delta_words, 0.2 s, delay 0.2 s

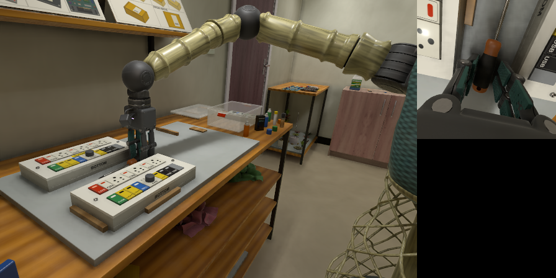R -189 311 707, 0 100 0, -82 0 57, 37. Base. Camera 1138, 2 34 94, 100 -5 0

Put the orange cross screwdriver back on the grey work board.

R right 5 up 66 near 4 open 40
